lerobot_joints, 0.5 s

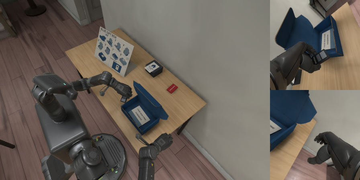R joints 48 84 -58 133 37 -51 59, 423 -304 123, 21 3 -98, 97 11 21, 73, tips 15 3 124, 21 91 125, 4 91 125, -12 91 121, -27 92 108. L joints 34 31 -29 130 47 -89 -9, 412 104 130, 25 7 -97, -49 87 -7, 37, tips 15 -17 124, 21 -69 125, 4 -68 125, -13 -62 122, -28 -66 110. Torso joints 264. Base. Camera 146 -445 1091, 30 48 -83, 83 -55 -1
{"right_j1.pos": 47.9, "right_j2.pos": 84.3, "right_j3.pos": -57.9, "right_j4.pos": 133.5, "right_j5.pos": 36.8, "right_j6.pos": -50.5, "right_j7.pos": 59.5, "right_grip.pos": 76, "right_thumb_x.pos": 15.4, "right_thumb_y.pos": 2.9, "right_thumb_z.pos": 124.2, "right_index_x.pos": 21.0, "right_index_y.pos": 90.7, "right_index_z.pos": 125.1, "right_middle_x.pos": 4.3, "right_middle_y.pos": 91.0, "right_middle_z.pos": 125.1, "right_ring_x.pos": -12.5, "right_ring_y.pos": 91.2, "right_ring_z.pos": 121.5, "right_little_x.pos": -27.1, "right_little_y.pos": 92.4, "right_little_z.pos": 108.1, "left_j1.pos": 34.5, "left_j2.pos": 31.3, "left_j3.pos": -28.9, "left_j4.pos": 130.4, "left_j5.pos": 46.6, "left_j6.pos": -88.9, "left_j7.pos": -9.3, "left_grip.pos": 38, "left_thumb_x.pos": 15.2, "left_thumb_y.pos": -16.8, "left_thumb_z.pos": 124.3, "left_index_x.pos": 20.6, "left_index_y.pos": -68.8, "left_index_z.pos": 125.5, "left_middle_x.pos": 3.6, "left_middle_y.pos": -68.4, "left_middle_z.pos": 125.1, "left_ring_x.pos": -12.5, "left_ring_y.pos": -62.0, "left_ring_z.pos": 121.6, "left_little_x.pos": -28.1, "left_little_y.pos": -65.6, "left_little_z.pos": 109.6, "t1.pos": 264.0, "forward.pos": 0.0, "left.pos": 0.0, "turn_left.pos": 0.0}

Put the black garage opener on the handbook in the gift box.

{"right_j1.pos": 47.9, "right_j2.pos": 84.3, "right_j3.pos": -57.9, "right_j4.pos": 133.5, "right_j5.pos": 36.8, "right_j6.pos": -50.5, "right_j7.pos": 59.5, "right_grip.pos": 76, "right_thumb_x.pos": 15.4, "right_thumb_y.pos": 3.5, "right_thumb_z.pos": 124.2, "right_index_x.pos": 21.0, "right_index_y.pos": 90.9, "right_index_z.pos": 125.1, "right_middle_x.pos": 4.4, "right_middle_y.pos": 91.1, "right_middle_z.pos": 125.1, "right_ring_x.pos": -12.4, "right_ring_y.pos": 90.4, "right_ring_z.pos": 121.7, "right_little_x.pos": -27.2, "right_little_y.pos": 92.1, "right_little_z.pos": 108.3, "left_j1.pos": 41.3, "left_j2.pos": 25.4, "left_j3.pos": -37.3, "left_j4.pos": 121.2, "left_j5.pos": 54.8, "left_j6.pos": -86.6, "left_j7.pos": -25.3, "left_grip.pos": 23, "left_thumb_x.pos": 16.1, "left_thumb_y.pos": -36.4, "left_thumb_z.pos": 120.4, "left_index_x.pos": 20.2, "left_index_y.pos": -56.8, "left_index_z.pos": 122.5, "left_middle_x.pos": 3.9, "left_middle_y.pos": -62.6, "left_middle_z.pos": 123.2, "left_ring_x.pos": -12.7, "left_ring_y.pos": -60.6, "left_ring_z.pos": 121.4, "left_little_x.pos": -28.0, "left_little_y.pos": -65.4, "left_little_z.pos": 109.6, "t1.pos": 264.0, "forward.pos": -0.1, "left.pos": -0.1, "turn_left.pos": 0.0}
